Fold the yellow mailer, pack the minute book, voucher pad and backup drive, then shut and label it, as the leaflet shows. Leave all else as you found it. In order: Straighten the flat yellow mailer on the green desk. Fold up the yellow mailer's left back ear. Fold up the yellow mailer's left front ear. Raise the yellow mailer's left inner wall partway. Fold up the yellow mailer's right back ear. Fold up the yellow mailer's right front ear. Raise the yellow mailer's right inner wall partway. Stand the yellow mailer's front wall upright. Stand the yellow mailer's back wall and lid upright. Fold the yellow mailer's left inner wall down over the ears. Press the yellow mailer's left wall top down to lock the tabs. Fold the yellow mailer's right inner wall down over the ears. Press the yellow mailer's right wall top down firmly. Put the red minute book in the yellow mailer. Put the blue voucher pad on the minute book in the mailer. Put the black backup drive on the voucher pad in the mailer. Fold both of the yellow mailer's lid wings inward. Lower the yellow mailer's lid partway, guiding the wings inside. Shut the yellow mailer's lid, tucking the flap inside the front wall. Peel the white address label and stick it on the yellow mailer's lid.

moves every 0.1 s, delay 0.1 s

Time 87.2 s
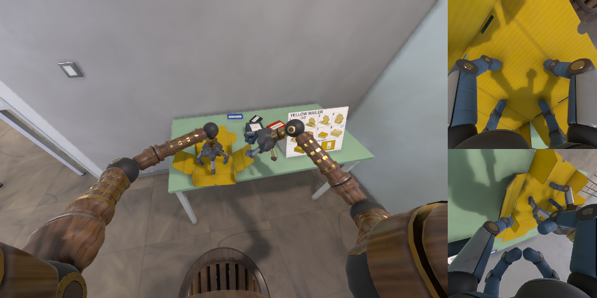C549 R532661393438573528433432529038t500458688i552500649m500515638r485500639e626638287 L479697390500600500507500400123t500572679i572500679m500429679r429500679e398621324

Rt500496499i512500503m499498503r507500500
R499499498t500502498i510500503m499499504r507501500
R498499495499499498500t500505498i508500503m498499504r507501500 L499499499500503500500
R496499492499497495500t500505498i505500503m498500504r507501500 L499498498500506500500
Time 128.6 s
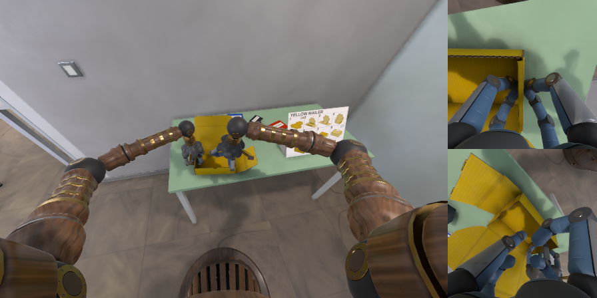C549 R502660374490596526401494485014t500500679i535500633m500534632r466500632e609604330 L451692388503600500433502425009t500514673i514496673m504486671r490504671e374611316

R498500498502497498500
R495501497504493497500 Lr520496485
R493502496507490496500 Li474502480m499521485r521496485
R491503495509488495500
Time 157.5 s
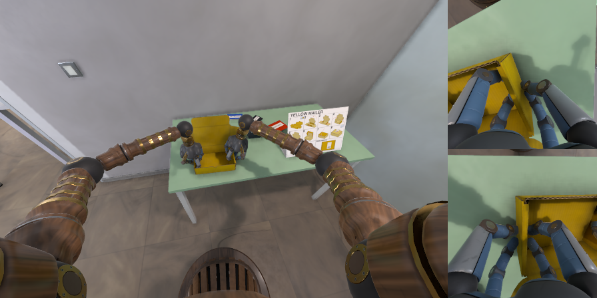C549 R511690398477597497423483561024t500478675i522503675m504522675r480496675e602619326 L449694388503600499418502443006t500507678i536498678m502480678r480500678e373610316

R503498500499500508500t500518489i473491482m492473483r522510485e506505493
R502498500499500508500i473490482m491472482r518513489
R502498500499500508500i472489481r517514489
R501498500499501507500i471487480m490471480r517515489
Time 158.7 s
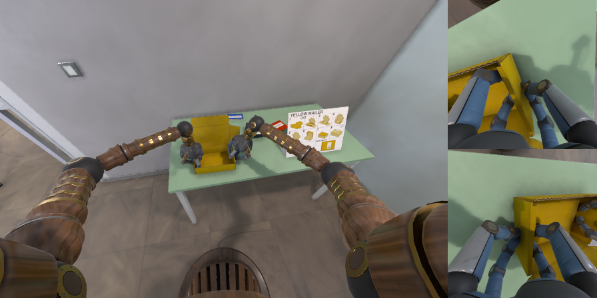C549 R512690398460591495427471562016t500482673i517503673m503518673r487493670e606624320 L449694388503600499418502443006t500506678i536498678m502480678r480500678e373610316

R500499499499500505500
R500499499499501505500i476484482r514522491
R500498499500501505500
R499499499500500505500
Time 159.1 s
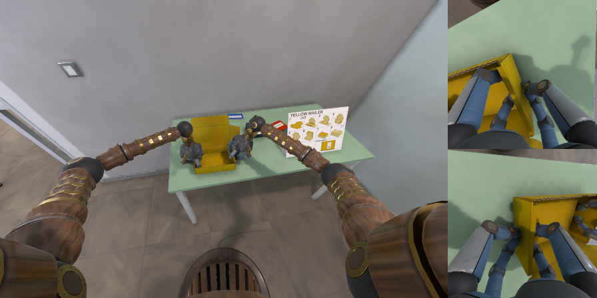C549 R512690398457590494428470562016t500482673i518503673m503518673r487493670e606625319 L449694388503600499418502443006t500506678i536498678m502480678r480500678e373610316

R499499499t501516490i476483481m491475482r514524491
hold
Rt501516490i475482480m490474481
hold
R498498499500500500500t501516490i475481480
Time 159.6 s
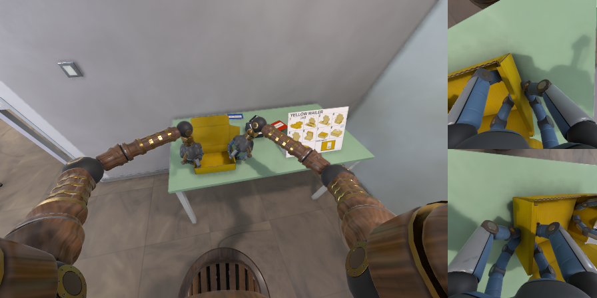C549 R512690398455589494428468562016t500482673i518503674m503518673r487493670e607626318 L449694388503600499418502443006t500506678i536498678m502480678r480500678e373610316

R498499499500500496500
R497500498501500491500t501516489i475480480
R497501498502500487500
R497500499502500485500t501516489i476480480m490476482e486481520
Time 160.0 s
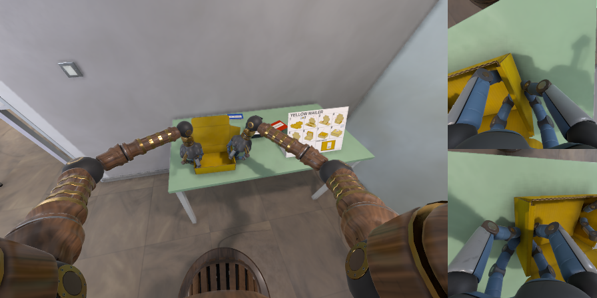C549 R511691397467594496425476561014t500483673i517501673m502517672r487493671e605623322 L449694388503600499418502443006t500506678i536498678m502480678r480500678e373610316

R497500498502500484500t501516489i478481482m491477484r515524490
R497502499502500484500
R497504498502500484500
R497506498503500484500i480482485m492480486r514524489
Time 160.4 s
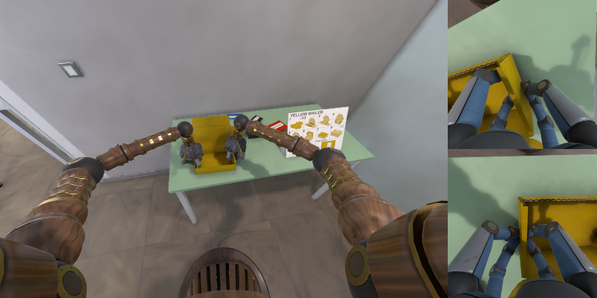C549 R511691398492600499421494561012t500483673i515500671m500515671r488494672e598615331 L449694389503600499418502443006t500506678i536497678m502480678r480500678e374610316

R497508498502500484500
R498509499501500487500e474491514
R499509499501500491500t500514490i479500486m499480486r520505484e481494510
R500509499501500495500
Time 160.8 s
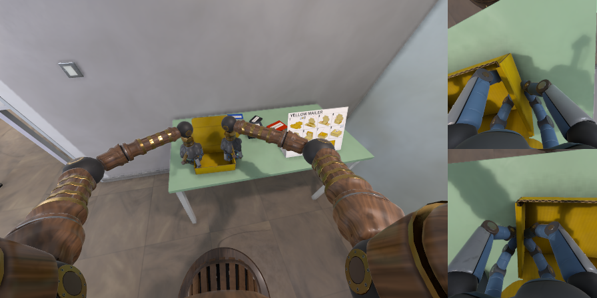C549 R511692398512599502421508561012t500482673i516500671m502514670r487495672e588610338 L449694389503600500418502443006t500506678i536497678m501480678r480500678e374610316

R500508498
hold
hold
R499507498500501498500
R499509498500501497500
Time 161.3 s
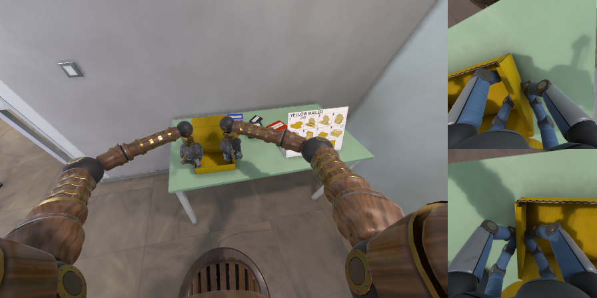C549 R511692398514599502421510561011t500483672i515503671m504513670r488494670e587608339 L449694389503600500418502443006t500506678i536497678m501480678r480500678e373610316

R498511498500500496500
R498513498501500495500
R498514498501500495500
R499514497
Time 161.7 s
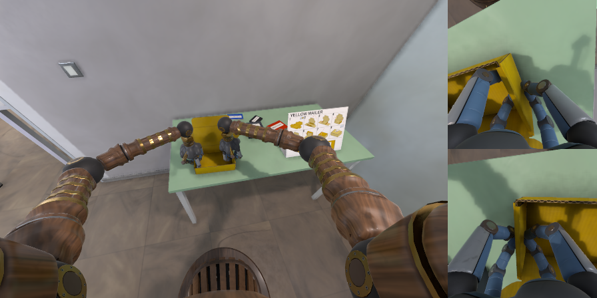C549 R511692399519598503422513561011t500482672i514503670m504513669r489493669e584608340 L449694389503600500418502443006t500506678i536497678m501480678r480500678e374610316

R499513497500501498500t500514492m496482489r518507488
hold
hold
hold
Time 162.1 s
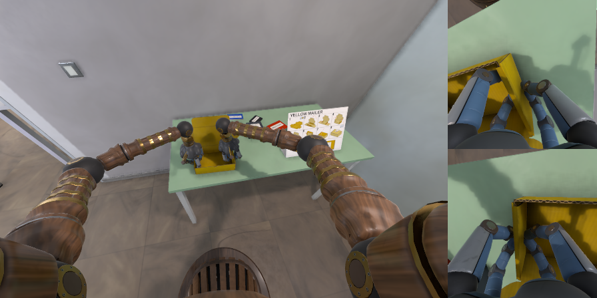C549 R511693399521598503422515561011t500482672i515503670m504513669r488492669e582608341 L449694389503600500418502443006t500506678i536497678m501480678r480500678e374610317

hold
hold
R500511497499500502500
R501509497499500506500
R502506498499501510500
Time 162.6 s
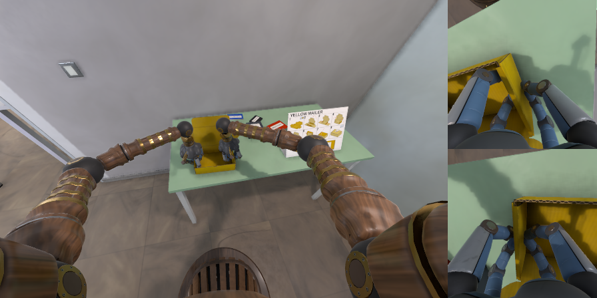C549 R511693399520598503422514561011t500482672i514503670m504513669r489492669e583608341 L449694389503600500418502443006t500506678i536497678m501480678r480500678e374610317

R502503498498501512500
R502501498498500511500
R501500498499500508500
R500500499
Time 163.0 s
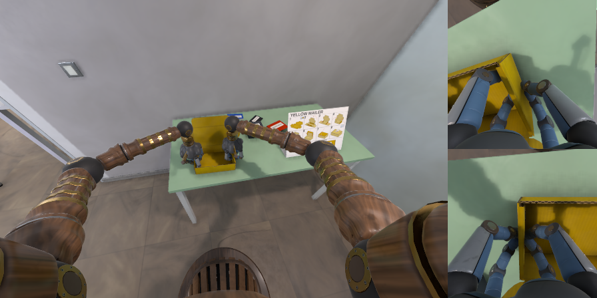C549 R511692398504600501421503561010t500484672i514503671m504513670r489494669e592611336 L449694389503600499418502443006t500506678i536497678m502480678r480500678e373610316

R500500499500500502500
hold
hold
Rt500509501i502499498m496493500r496500500
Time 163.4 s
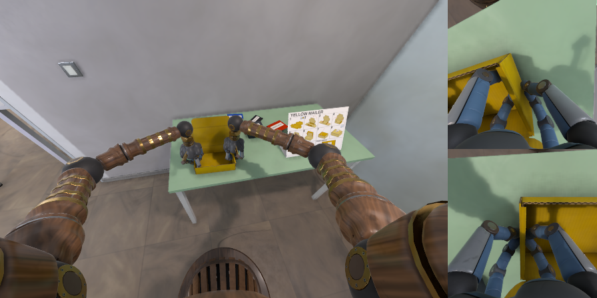C549 R511692398500600500421500561010t500484672i514503671m504513670r489494669e594613334 L449694388503600499418502443006t500506678i536497678m501480678r480500678e373610316

Rt500512499i507499500m495490497r493502500
Rt500512497i507498500m495490495r493503500
Rt500511495i507498500m495488493r493502500
R499503499t500511495i507498499m494488493r492500501
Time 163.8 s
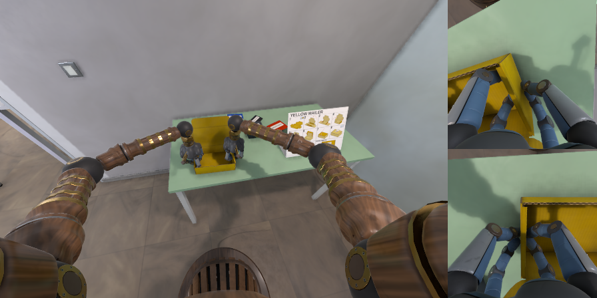C549 R511692398500600500420500561009t500486676i520502671m504514673r484496669e594612334 L449694389503600500418502443006t500506678i536497678m501480678r480500678e373610316

Rt500511496i508500499m494488494r490499502
Rt500511496i510501502m494489495r489499503
hold
hold
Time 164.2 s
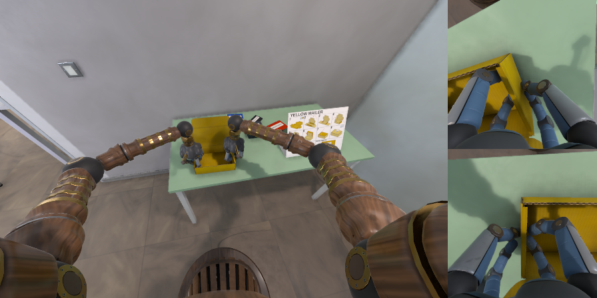C549 R511691398500600500420500560008t500487677i529501671m505515674r473496671e594612334 L449694389503600499418502443006t500506678i536497678m501480678r480500678e373610316

R499504499500497500500
R499505499500492500500e497497503
R499505499500489500500e498496503
R499505499500487501500e498498502
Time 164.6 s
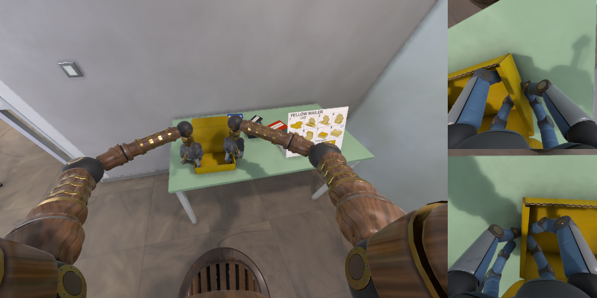C549 R511691398500600500417500555008t500487677i533502672m504514674r469496672e594611335 L449694389503600499418502443006t500506678i536497678m501480678r480500678e373610316

R499504499500488501500
R499504499500490500500
R499504499500494500500
hold
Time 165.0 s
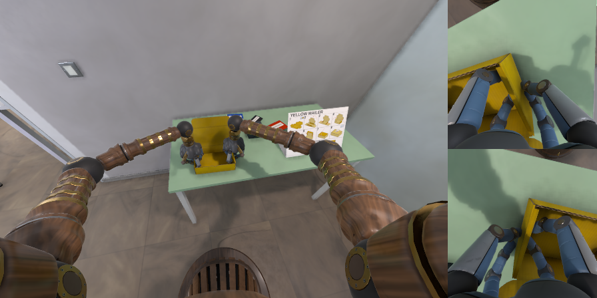C549 R511692398500600500408500540006t500487677i533502672m502513674r469496672e594610336 L449694389503600499418502443006t500506678i536497678m501480678r480500678e373610316

hold
R500504499 Lt500495497i499503500m498505498
L501502498t500498499i500501500m499502499
L501501499t500501500i501500500m500499500
L502500499t500501500i502500500m500499500r498500500
Lt500502500i502501500m500498500r497500500
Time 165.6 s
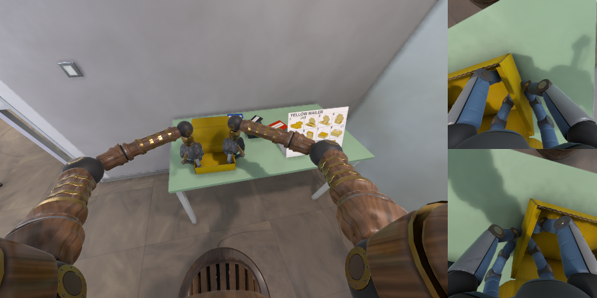C549 R511692398500600500408500538006t500487677i533502672m502513673r469496672e594609336 L449694389503600499418502443009t500508678i537497678m502479678r480500678e374610316

L502499499t500502500i503501500m500497500r496500500
L502498498t500507499i507501500m499494500r494500500
L502497499t500520499i514502500m499489500r489500500
Lt500528499i520502500m499484500r484500500
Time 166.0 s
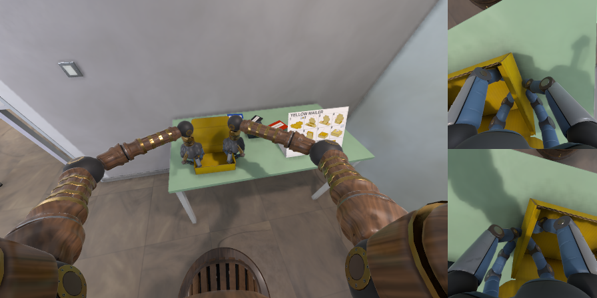C549 R511692398500600500408500538006t500487677i533502672m502513673r469496672e594609335 L450694388503600499418502443019t500514678i541497678m501475678r475500678e374610316

R500504499 L502498499t500524501i526503500m499481501r481500501e502497503
L502498499t500517501i526503499m499484501r484500501e502497503
L501497499t500508501i521502499m499491501r492500501e502498502
L501498499i515501499m500498500r497500500
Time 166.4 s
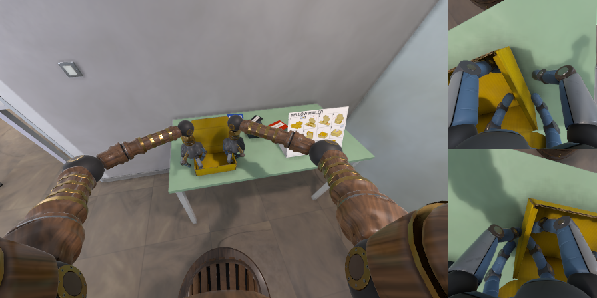C549 R511692398500600500408500538006t500487677i533502672m503513673r469496672e594609335 L450693389503600499418502443068t500543679i567500678m500455679r455500679e374609317

L502498499i509501499m500501500
Li505501500
Li502501500
Li500500501
Li498500501
Li497500501
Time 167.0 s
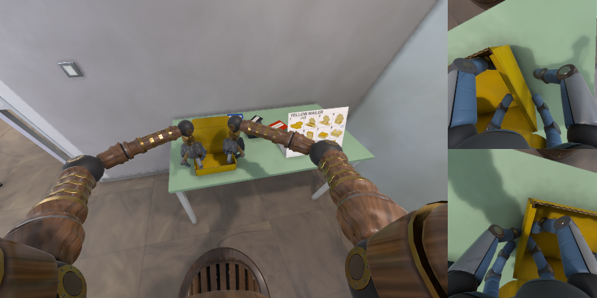C549 R511692398500600500408500538006t500487677i533502672m503513673r469496672e594610335 L450693389503600499418502443070t500545679i573501678m500455679r454500679e374609317

Li496500500
Li496500500
Li496499500
Li496499500
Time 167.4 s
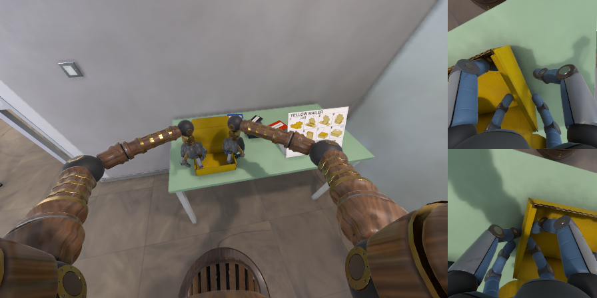C549 R511692398500600500408500538006t500487677i533502672m503513673r469496672e594610335 L450693388503600499418502443070t500545679i568501679m500455679r454500679e374609317

hold
Li498500500
Lr499499499
Li499500500
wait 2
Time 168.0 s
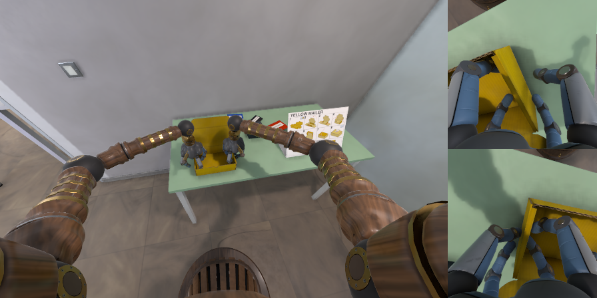C549 R511692398500600500408500538006t500487677i533502672m503513673r469496672e594610335 L450693388503600499418502443070t500545679i564500679m500455679r454500678e374609317

Lr499499501
hold
Lr500499501
L500499499
L500496499500498500500i501501500
L500491499500495500500
L500481499501491500500i500501500
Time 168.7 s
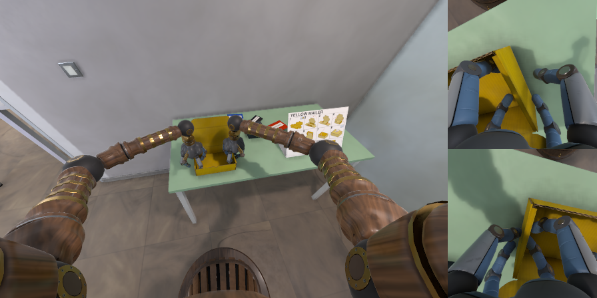C549 R511692398500600500408500538006t500487677i533502672m503513673r469496672e594610335 L450692388503600499419502442070t500545679i564500679m500455679r454499679e374609317

L501471498501488500500i498500500
L501463497500489500500i497499500e496486504
L502460495500491500500i496499500r500501500e496484505
L504465492502498501500i495500500r501501500e496486504
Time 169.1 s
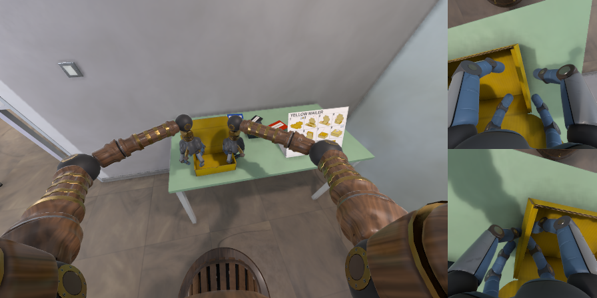C549 R511692398500600500408500538006t500487677i533502672m503513674r469496672e594610335 L451681388503600501428503430070t500545679i563500679m500455679r454499679e372605317

L507476490503506502500i495500500e497489503
L509485489504512502500i495500500e497492501
L509490488505516502500i495500500e496493500
L509492487506517502500i495500500e495493499
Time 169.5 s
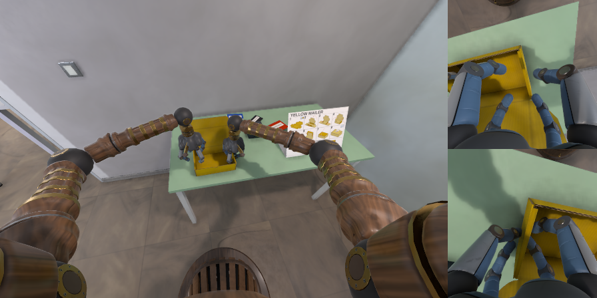C549 R511692398500600500408500538006t500488677i533502672m503513674r469496672e594610335 L453669384501600505425505435070t500545679i557500679m500455679r455500679e369600317

L509493487506517502500i495500500e495493499
L508492487505517502500i495500500
L509492487505517502500i495500500
L509492487506516502500i496500500
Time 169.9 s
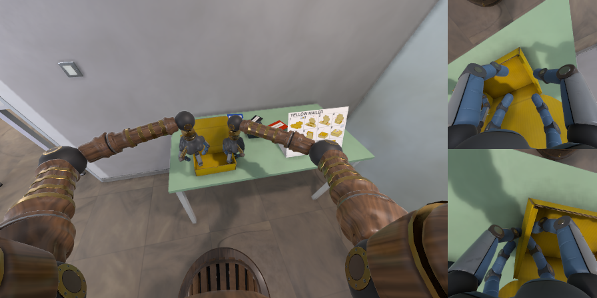C549 R511692398500600500408500538006t500488677i533502672m503513674r469496672e594609336 L456666379501599514410507457070t500545679i552500679m500455679r455500679e366596316

L509492487506516502500i496500500
L508492488505516502500i496500500
L508493488505516502500
L507494490504513501500
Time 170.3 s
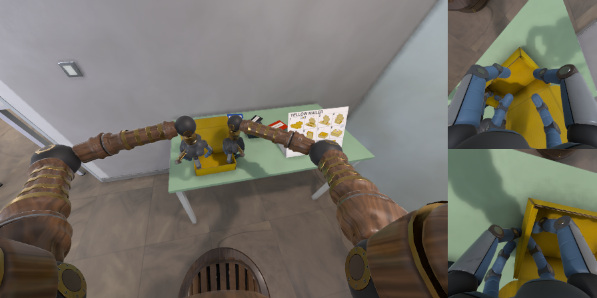C549 R511692398500600500408500538006t500488677i533502672m503513674r469496672e594609336 L460662374502597523402507481070t500545679i547500679m500455679r455500679e364594316

L505495492503509501500e498493500
L503497496502505500500
hold
hold
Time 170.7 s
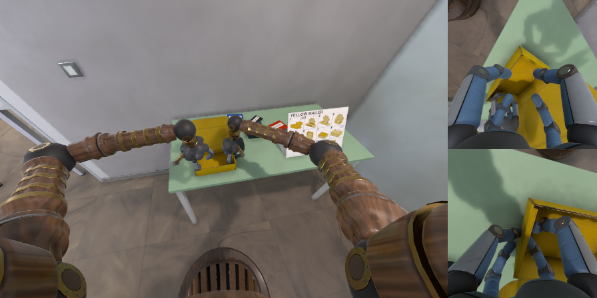C549 R511692398500600500408500538006t500488677i533502672m503513674r469496672e594610336 L462661372505596527400506496070t500545679i545500679m500455679r455500679e362591315

hold
Lt500499500
Lt500488502i497499504m500503504r503499503
Lt500462499i500497509m499500509r500498508
Lt500441488i490496508m499510508r510497509
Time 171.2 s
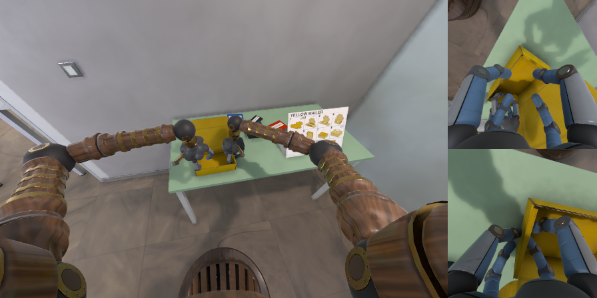C549 R511692398500600500408500538006t500488677i533502672m503513674r469496672e594610336 L463661371505596527400506496067t500542680i545500680m500455680r455500680e362591315

Lt500443480i489496506m499511506r511497507
Lt500464482r512498502
Lt500486490i493499500m500507500
Lt500495496i494500499m500505499
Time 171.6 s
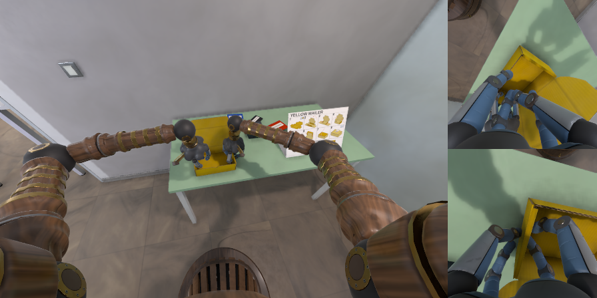C549 R511692398500600500408500538006t500488677i533502672m503513674r469496672e594610336 L462661371505596527400506496000t500477664i537495690m499463690r463496690e362591315

Lt500502502i493501494m500514493r506501495
Lt500509507i493503478m501508479r507502478
Lt500520514i496504457m501502456r500503456
Lt500526517i505504452m501495452r492503451
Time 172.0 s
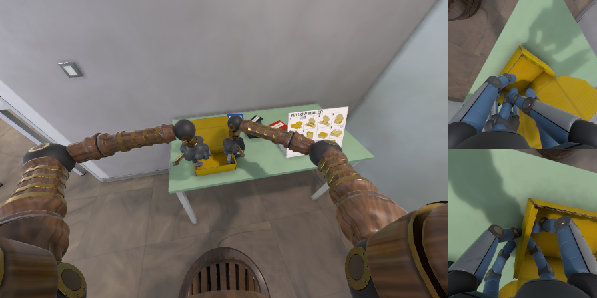C549 R511692398500600500408500538006t500488677i533502672m503513674r469496672e594610336 L462661371505596527400506496000t500474662i525496681m499472684r475497682e362591315

Lt500523515i512502470m500499459r488502467
Lt500510505i510501489m500497484r496501485
Lt500504501i506500497m500496496r496500496
Lt500502501i503500496m500499497
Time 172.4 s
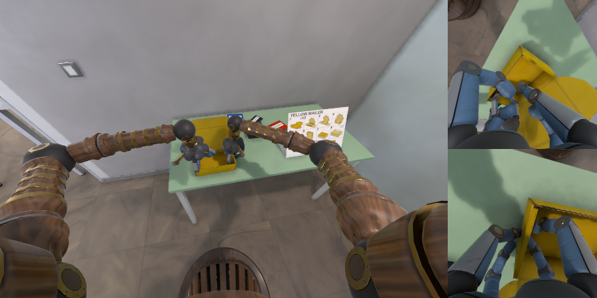C549 R511692398500600500408500538006t500488677i533502672m503513674r469496672e594610336 L462661371505596527400506496011t500498678i531500636m500467635r468500633e362591315

L501500499500501501500
L504500498501503503500
L507501498503505505500
L511502497505509507500
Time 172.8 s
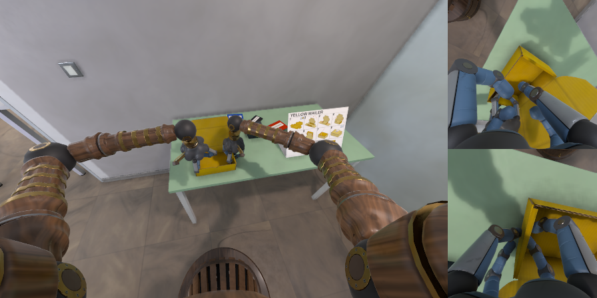C549 R511692398500600500408500538006t500488677i533502672m503513674r469496672e594610336 L463661371504596528400504498014t500500679i534500632m500466632r466500632e363591316

L513503497506512509500
L514504496506513511500
L514503496507513511500
L515504495507512510500
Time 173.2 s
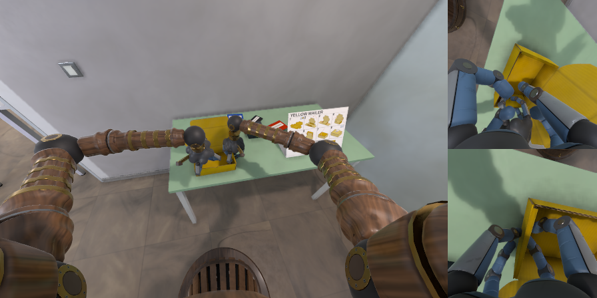C549 R511692398500600500408500538006t500488677i533502672m503513674r469496672e594610336 L468662371496593535402491515014t500500679i534500632m500466632r466500632e370587322

L514504495507512511500
L514504496507513511500
L515504496507513511500
L514504496507513511500e524488516
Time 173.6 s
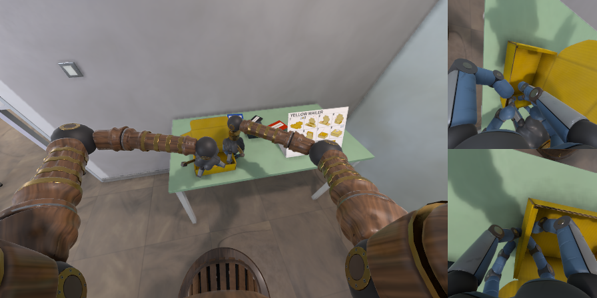C549 R511692398500600500408500538006t500488677i533502672m503513674r469496672e594610336 L474664369490588547409473531014t500500679i534500632m500466632r466500632e379583329

L514504496507513510500
L514504496506513510500
L513503496506513511500
L513504495507513511500
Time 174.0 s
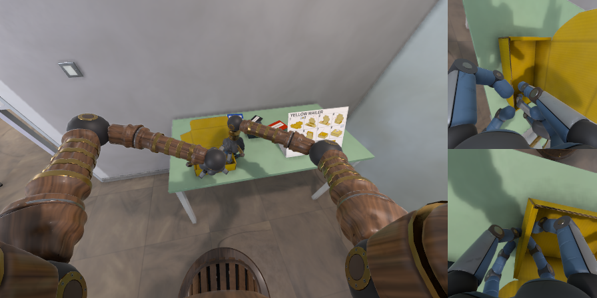C549 R511692398500600500408500538006t500488677i533502672m503514674r469496672e594610336 L479666368487581558422455544014t500500679i534500632m500466632r466500632e390578336

L514504495507513511500
L513504496507513511500
L513504496507513510500
L513505496506513510500
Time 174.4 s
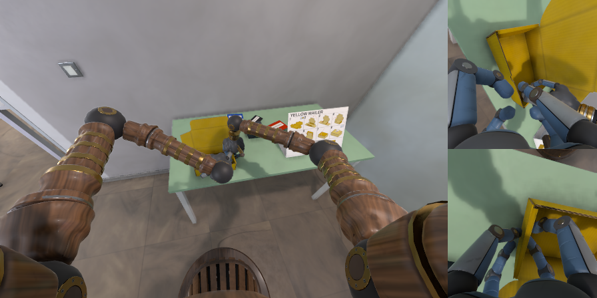C549 R511692398500600500408500538006t500488677i533502672m503514674r469496672e594610336 L485667367486572569441438553014t500500679i534500632m500466632r466500632e402576340

L513504496506512511500
L513504496507512511500e531494507
L513504496507513510500e528492506
L512504496507513510500
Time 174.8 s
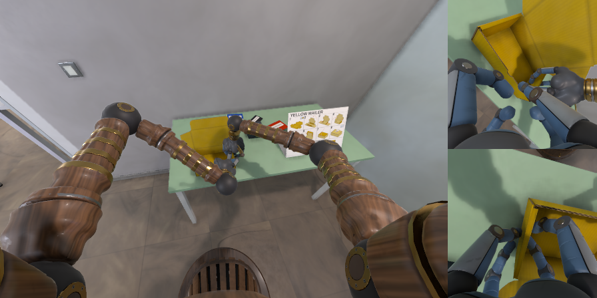C549 R511692398500600500408500538006t500488677i533502672m503514674r469496672e594610335 L491669366490562578463425555014t500500679i534500632m500466632r466500632e415574344

L512504496507513511500
L512504496507513511500
L513504497506512510500
L514505501505511508500
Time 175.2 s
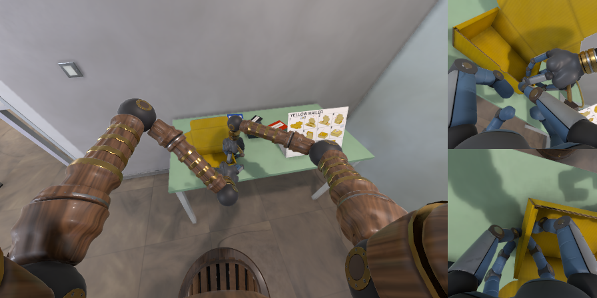C549 R511692398500600500408500538006t500488677i533502672m503514674r469496672e594610336 L497671365497552585487415552014t500500679i534500632m500466632r466500632e427572345

L515506506504508507500
L517507514502504504500
L518508519501502501500
L517508521e496515499
